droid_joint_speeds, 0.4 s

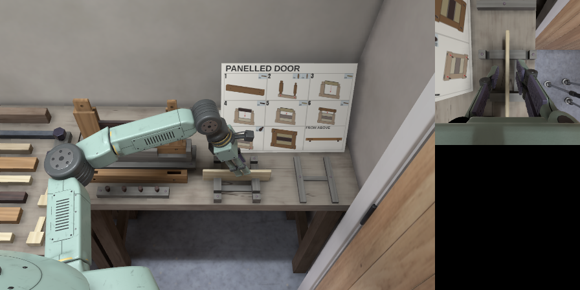R joints -8 92 80 95 82 75 13, 623 -439 96, -7 -42 -91, -98 18 -1, 34. Torso joints 618. Base. Camera 2 -228 1078, 58 -13 -81, -18 -98 2

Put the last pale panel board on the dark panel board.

[0.05, -0.05, 0.07, -0.04, 0.05, -0.05, 0.00, 0.71, 0.000, 0.000, 0.000, 0.000]
